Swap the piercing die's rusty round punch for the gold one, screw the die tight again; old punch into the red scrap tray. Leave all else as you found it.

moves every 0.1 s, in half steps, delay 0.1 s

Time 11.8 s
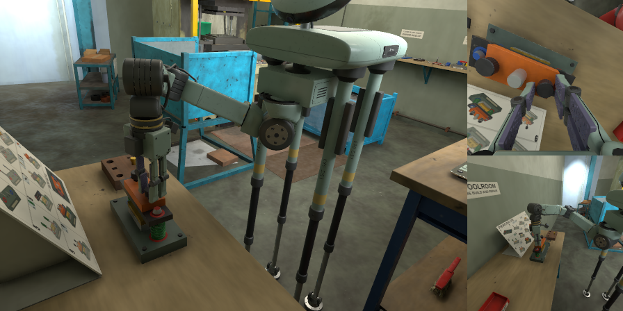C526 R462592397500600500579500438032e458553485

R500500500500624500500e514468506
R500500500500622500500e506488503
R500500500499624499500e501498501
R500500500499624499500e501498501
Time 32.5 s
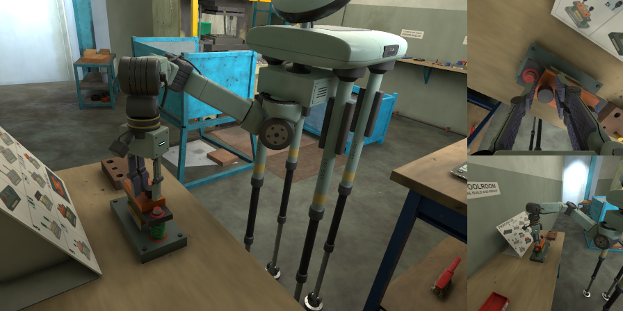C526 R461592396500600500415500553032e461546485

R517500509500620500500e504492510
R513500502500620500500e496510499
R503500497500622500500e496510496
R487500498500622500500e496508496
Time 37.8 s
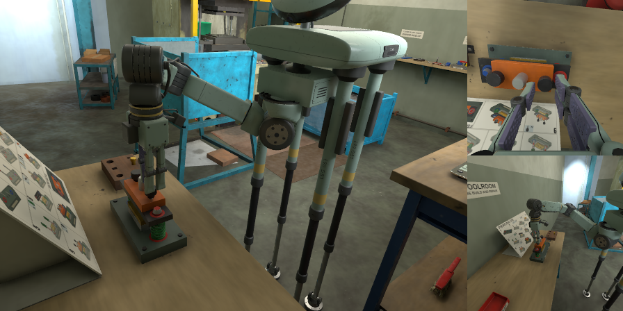C526 R462586397500600500556500417032e459550484

R491494511499618499500e510480516
R490498515499620499500e504494518
R487500518500618500500e497508517
R486500520500618500500e503498520
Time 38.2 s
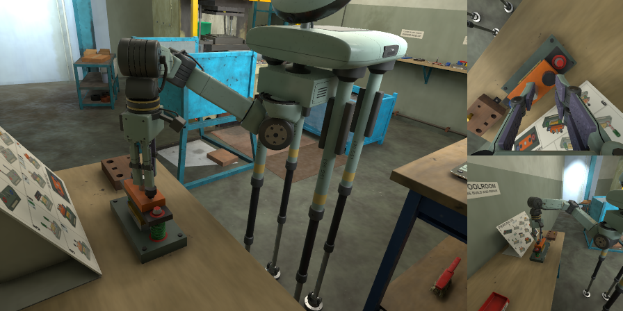C526 R460584400500600500474500403032e462544487

R483500523500620500500e501502521
R483500525500618500500e505496525
R481500527500620500500e501504524
R481500527500618500500e505496525
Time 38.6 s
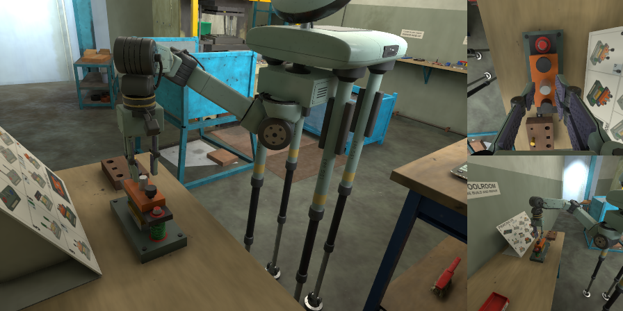C526 R456584405500600500409500458032e462544492

R483500525500616500500e503502523
R483500525500618500500e505496523
R481500524500618500500e503504520
R483500523500618500500e507496518
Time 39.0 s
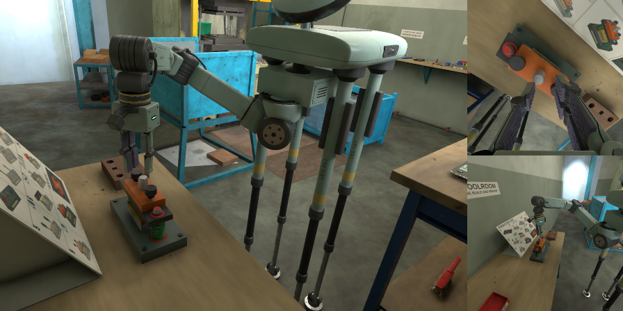C526 R453584410500600500409500541032e463544497

R486500520500618500500e504500516
R487500518500620500500e503500514
R490502515500618500500e500504511
R493512510500620500500e501502510
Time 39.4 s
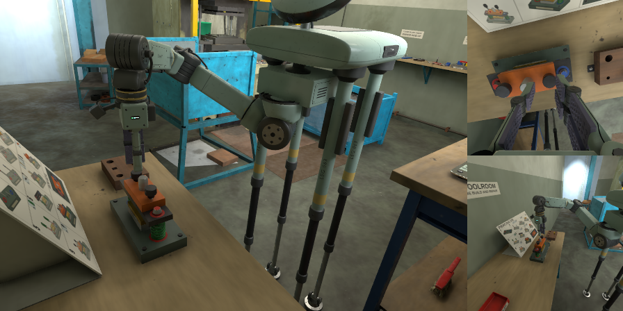C526 R450584414500600500470500596032e464544501

R496520507500618500500e500504508
R497528503500616500500e494514506
R499534501500620500500e496510504
R501530499500620500500e494512503
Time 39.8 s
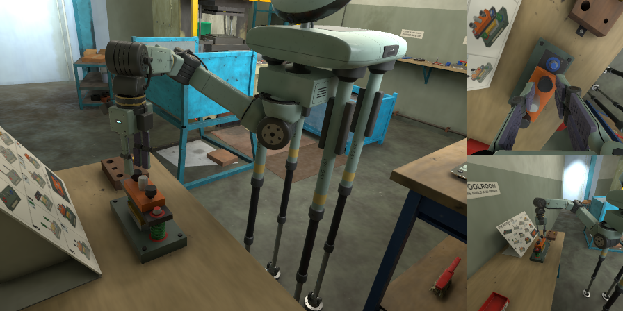C526 R449589416500600500553500585032e464545503

R500520500500612500483e500504503
R500510500499570499500e501500501
R500504500500528500500
hold
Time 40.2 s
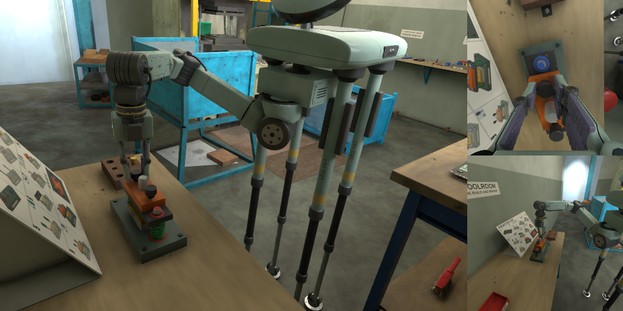C526 R449593416500600500593500537026e464546504

R500500500500500500500
hold
hold
hold
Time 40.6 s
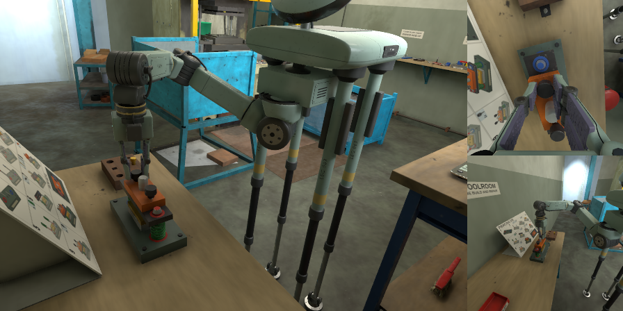C526 R449593416500600500593500536025e464546504

R500500500500492500500
R500500500500452500500
R500500500500404500500
R500500500500380500500
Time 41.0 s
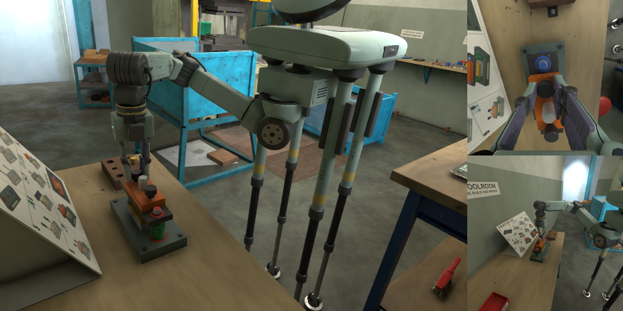C526 R449593416500600500583500556025e463547503

R500500500500376500500
R500500500500380500500
R500500500500378500500e493514496
R500500500500376500500e500498500
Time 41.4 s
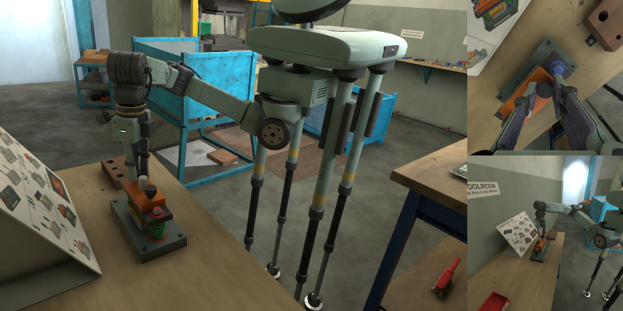C526 R449593416500600500510500600025e460555502

R500500500500376500500e503494500
R500500500500378500500
R500500500500378500500e500500500
R500500500500378500500e500498500
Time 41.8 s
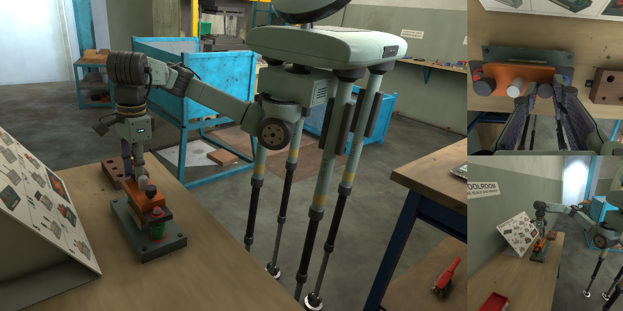C526 R449593416500600500429500570025e459556502

R500500500500376500500e503492500
R499500499500378500500e499502499
R500500500500380500500e503492500
R499500499500376500500
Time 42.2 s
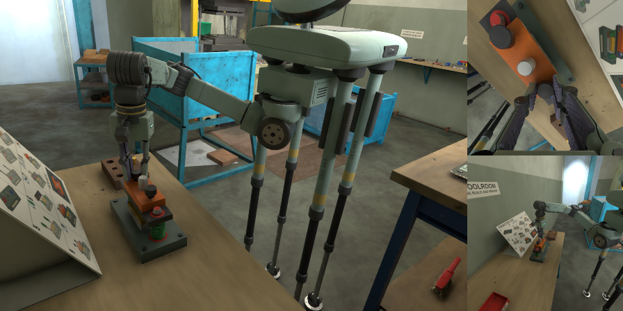C526 R449592416500600500400500490025e459555502

R499500499500376500500e500500500
R499500499500376500500e499504499
R500500500500378500500e503492503
R500500500500378500500e499502499
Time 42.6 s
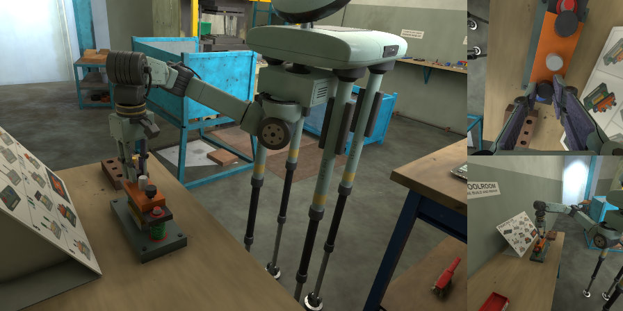C526 R449592416500600500445500416025e459556502

R499500499500378500500e503492500
R500500497500378500500
R501500499500376500500e500500500
R501500499500378500500e500500500
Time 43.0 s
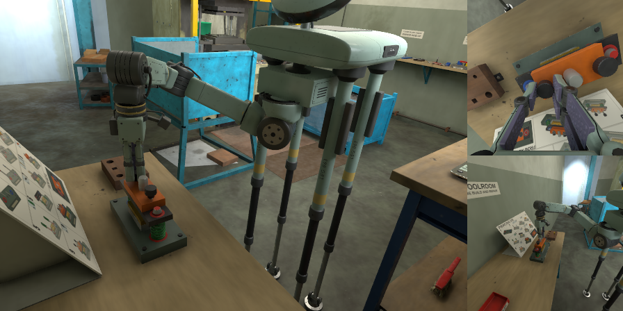C526 R449592416500600500530500405025e459556502

R500500500500386500500
R500500500500426500500
hold
hold
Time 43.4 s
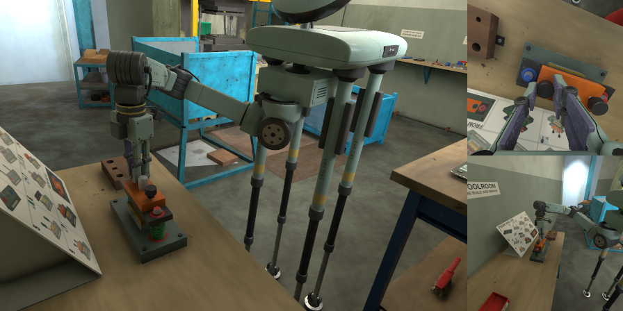C526 R449592416500600500582500443025e458558501

hold
R501500499500500500510
R501500499500500500507
hold
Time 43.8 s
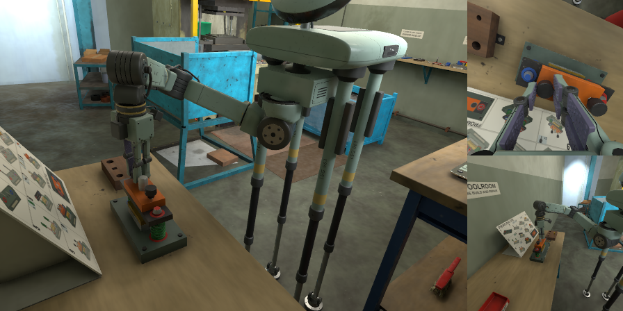C526 R449592415500600500582500443029e458558501

hold
R497500500500526500500
R496500499500574500500
R492500497500610500500e516460507
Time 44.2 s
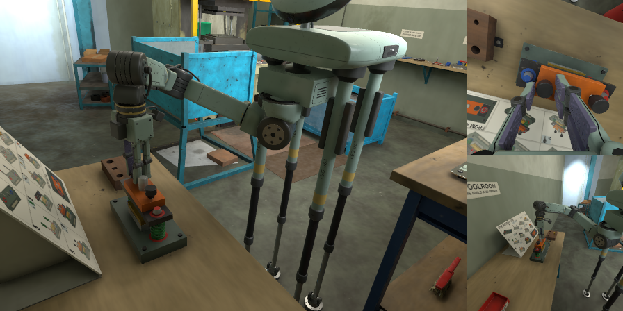C526 R449592415500600500574500433032e458558501

R486500500500622500500
R491498503500620500500
R506500503500620500500
R513500502499622501500e514476509
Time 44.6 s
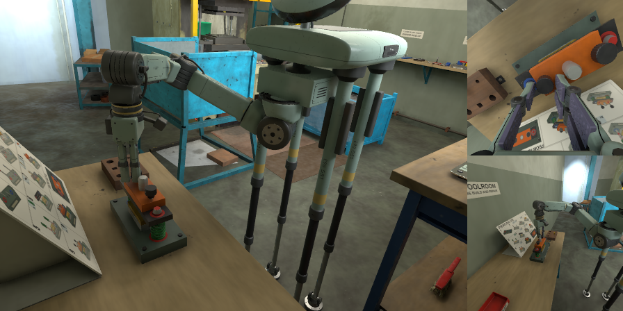C526 R447592415500600501496501400032e462549502

R511500500499622501500e504496504
R504500499500624500500e499504501
R500500500499622499500e496508499
R500500500500622500500e500500500
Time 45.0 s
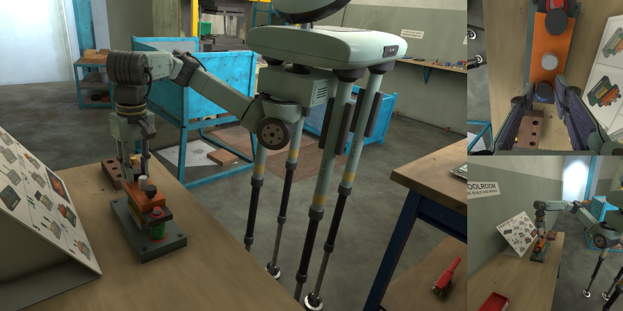C526 R449592416500600500420500440032e463547503

R500500500500622500500e500500500
R500500500500622500500e503494500
R500500500500622500500e497504500
R500500500500622500500e499502499
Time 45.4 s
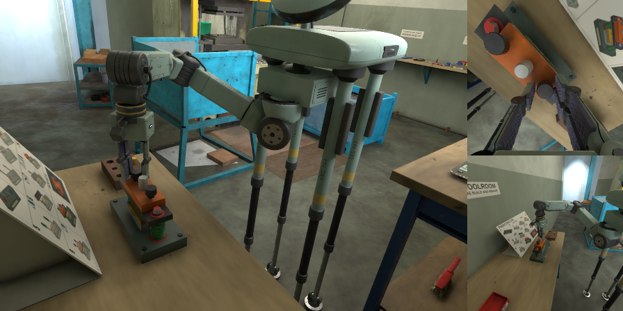C526 R449592416500600500403500524032e463547503

R500500500500622500500e497504500
R500500500500622500500e504494501
R500500500500622500500e501498501
R500500500500624500500e500502500
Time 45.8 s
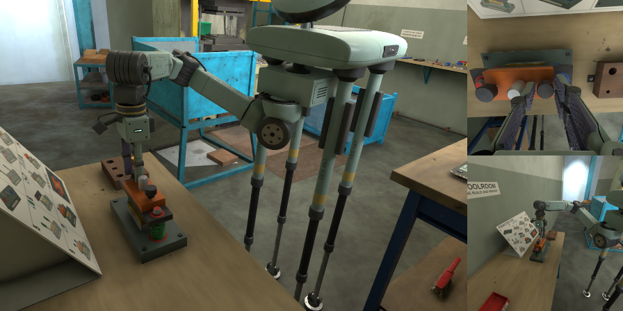C526 R449592416500600500457500590032e463547503

R500500500500620500500e500500500
R500500500500622500500e497506500
R500500500500624500500e501496501
R500500500500622500500e500500500
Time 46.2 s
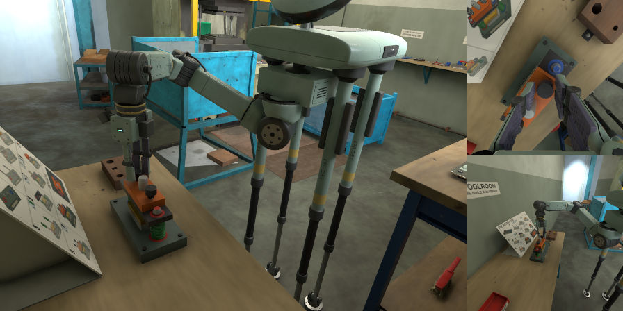C526 R449592416500600500542500591032e463547503

R500500500500622500500e503492500
R500500500500598500487
R500500500500548500500
hold
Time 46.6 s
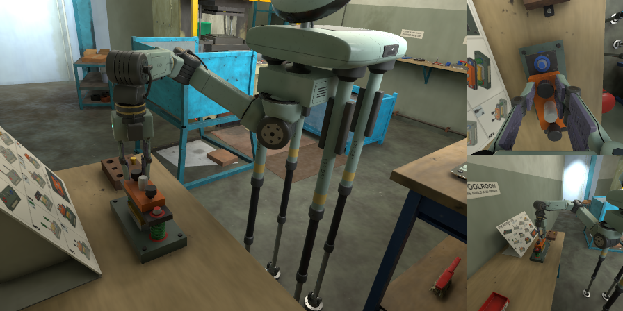C526 R449592416500600500593500538030e464545504

hold
hold
R500500500500500500493
R500500500500500500504
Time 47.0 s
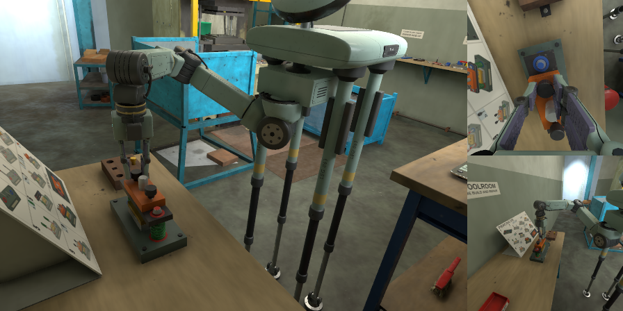C526 R449592416500600500593500536025e464544504

hold
R500500500500474500500
R500500500500426500500
R500500500500390500500
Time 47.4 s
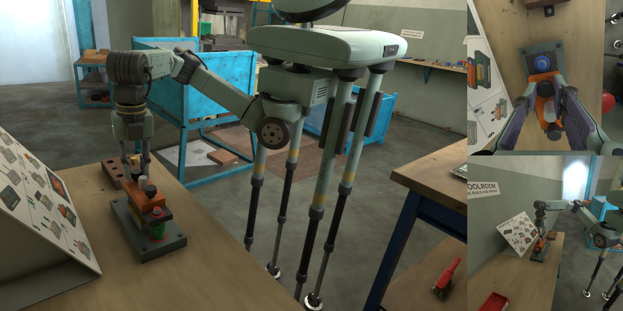C526 R449592415500600500588500548025e464545504

R500500500500378500500e477548491
R500500500500380500500
R500500500500378500500e487532493
R500500500500378500500e496510496
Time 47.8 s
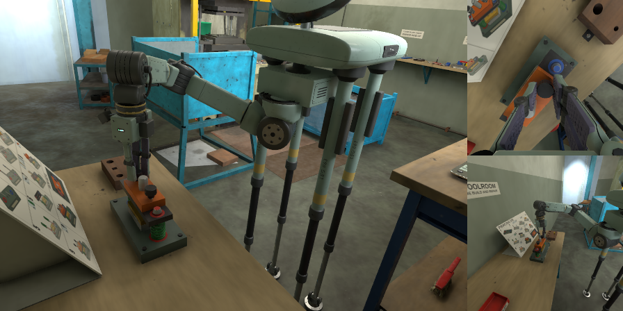C526 R449592416500600500521500598025e460554502

R500500500500376500500e499502499
R500500500500378500500e500498500
R499500499500376500500
R499500499500380500500e501498501
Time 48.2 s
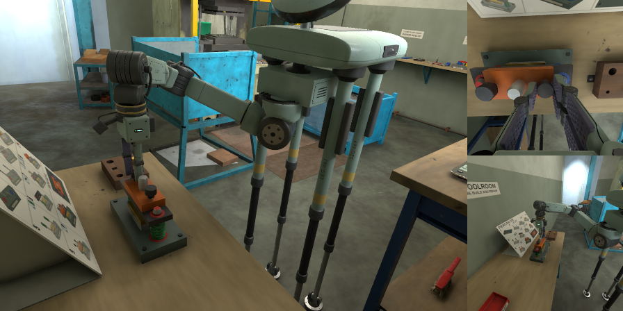C526 R449592416500600500437500578025e459555502

R499500499500376500500e500500500
R499500499499378501500e503494503
R499500499500376500500e500502500
R499500499500378500500e503492500
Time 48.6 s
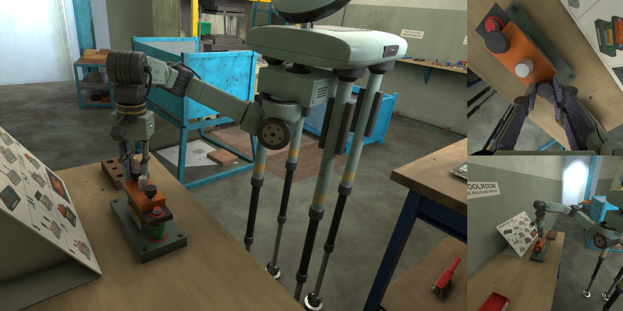C526 R449592416500600500400500500025e459556502

R499500499500380500500e500500500
R500500497500378500500e503494503
R500500497500378500500
R501500499500378500500e500498500
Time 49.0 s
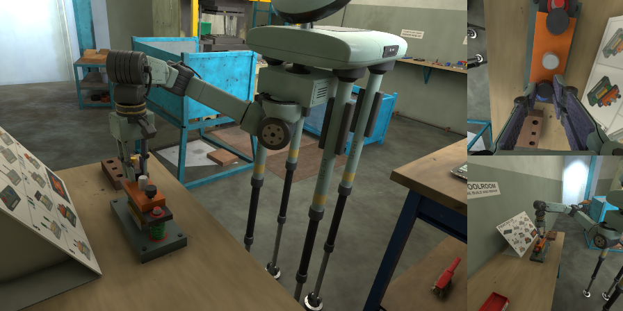C526 R449592416500600500436500423025e459555502

R501500499500378500500e500500500
R501500499500378500500e503492500
R501500499500376500500e499502499
R501500499500376500500e501496501
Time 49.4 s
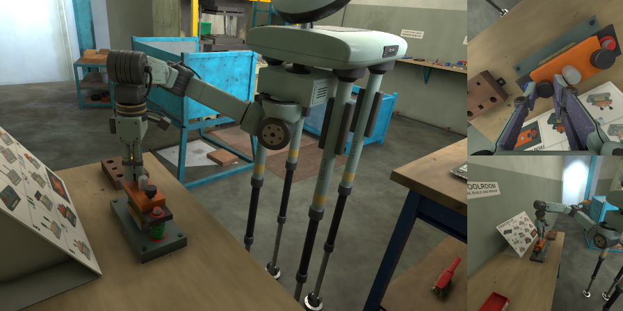C526 R449592416500600500520500402025e459555502

R501500499501380499500e499502499
R501500499501406499500
R501500499500450500500
R501500499500484500500
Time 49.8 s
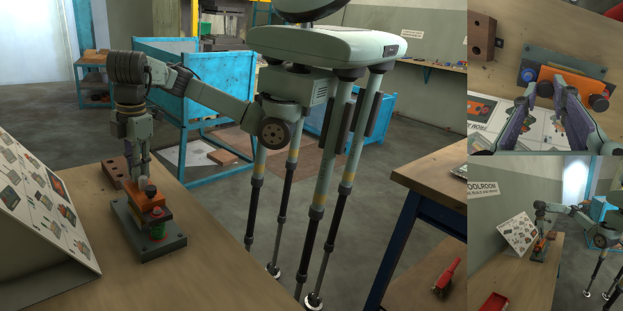C526 R449592416500600500581500441025e459556502

hold
hold
R500500500500500500510
R500500500500500500507
hold
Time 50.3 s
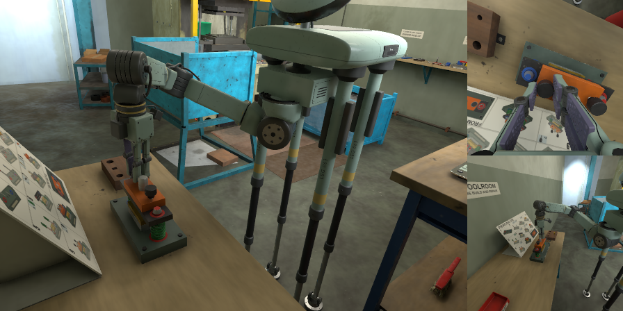C526 R449592416500600500582500443025e459557502

hold
R499500499500528500500
R497500497500574500500
R493500499500610500500e516462504
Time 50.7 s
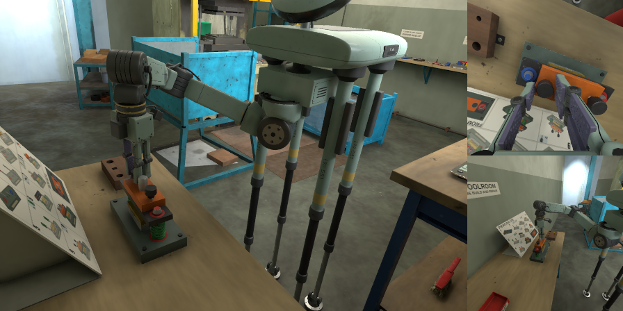C526 R449592415500600500578500438033e459556501

R487500501500620500500
R491500503500622500500
R504500504500622500500
R511498503500622500500e511480509
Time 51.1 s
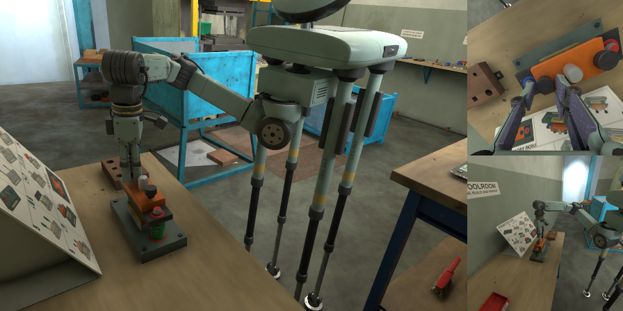C526 R447592415500600500507500400033e462549502

R511498500499622501500e497508503
R506500497499620501500e499504501
R501502499500622500500e500502500
R500500500499624499500e501498501
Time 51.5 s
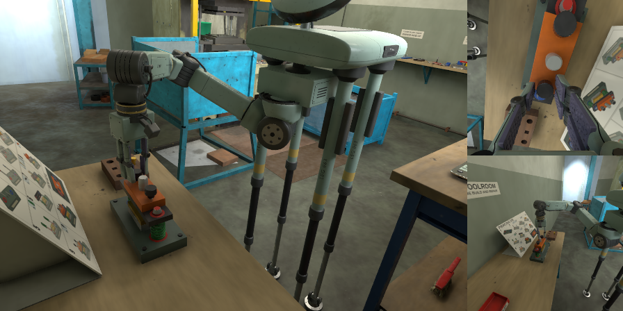C526 R449592415500600500428500431033e463547503

R500500500499622499500e499504501
R500500500500620500500e497504500
R500500500500622500500e499500499
R500500500500624500500e497504500
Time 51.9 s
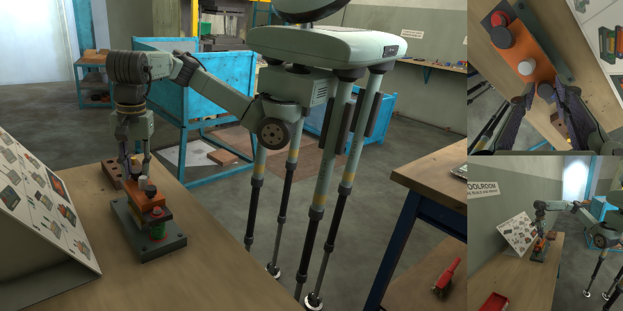C526 R449592416500600500401500512033e463547503

R500500500500624500500e503496500
R500500500500622500500e501500499
R500500500500620500500e503496500
R500500500500622500500e497504500
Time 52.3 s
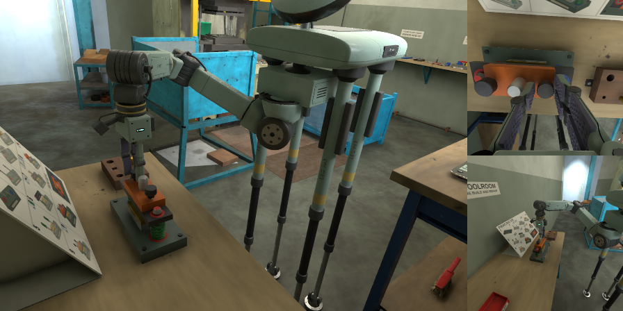C526 R449592416500600500446500584033e463547503

R500500500500622500500e499502501
R500500500500622500500e499502499
R500500500500622500500e501498499
R500500500500622500500e501498499
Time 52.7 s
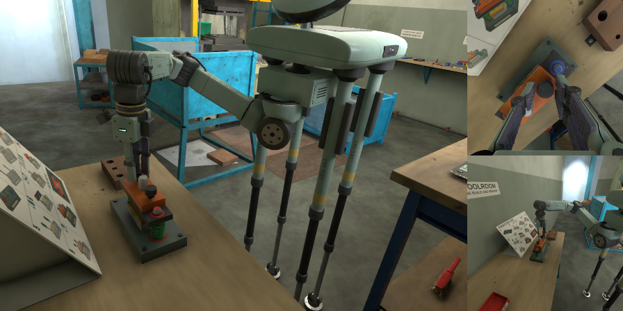C526 R449592416500600500532500595033e463547503

R500500500500622500500
R500500500500596500486
R500500500500548500500
hold
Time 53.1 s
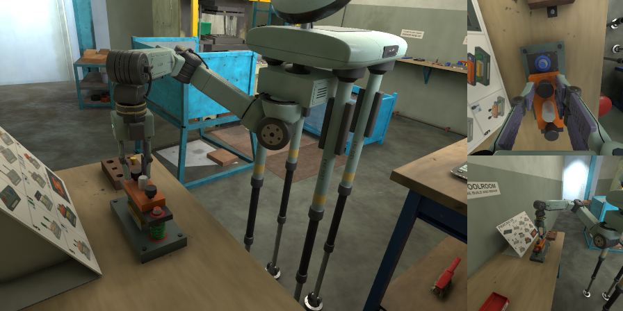C526 R449592415500600500591500541031e465543503

hold
hold
hold
R500500500500472500500
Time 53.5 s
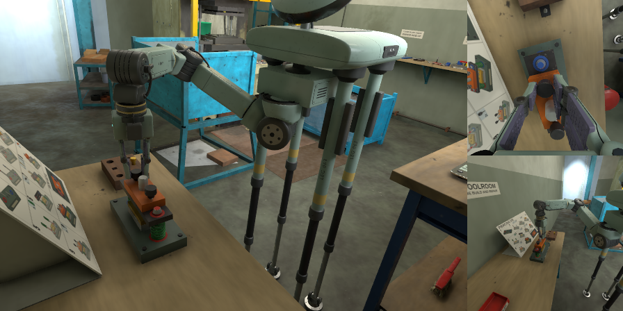C526 R449592415500600500593500536026e466542504

R500500500500426500504e482534498
R500500500500392500500
R499500501500380500500
R499500501500376500500
